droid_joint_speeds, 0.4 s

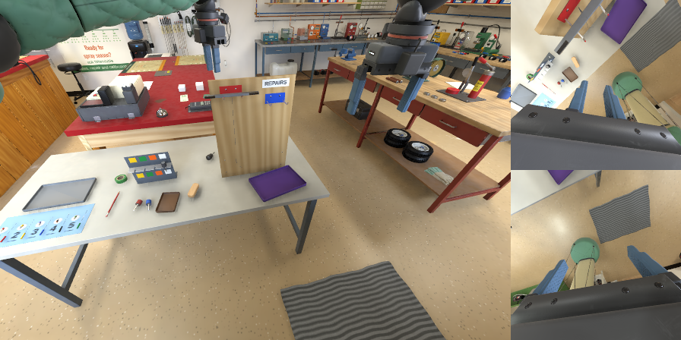R joints -9 131 24 126 -51 74 -137, 553 -328 642, 0 0 -100, 0 -100 0, 110. L joints 111 21 -98 70 109 -97 -1, 921 56 644, -1 0 -100, -76 -65 1, 30. Torso joints 819. Camera 149 -12 827, 76 -8 -65, -10 -99 0

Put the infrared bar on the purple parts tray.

[0.00, 0.00, 0.00, 0.01, 0.00, 0.00, 0.01, 0.00, -0.17, -0.43, -0.01, -0.76, -0.11, 0.01, -0.98, 0.72, 0.002]
